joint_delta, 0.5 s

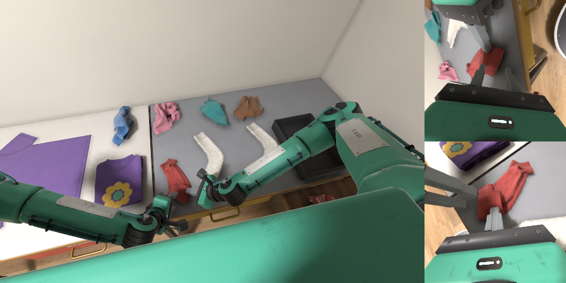R joints 64 31 -123 118 -13 -40 81, 398 16 824, 39 66 -64, 87 -50 1, 0. L joints 64 35 -127 132 -6 -73 8, 365 79 845, 57 -32 -76, -66 37 -65, 44. Torso joints 731. Base. Head -12 54. Camera 126 -15 1512, 57 -12 -81, -21 -98 0

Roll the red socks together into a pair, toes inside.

R500500500500501501500500 L438515525456379522511495 B500500500
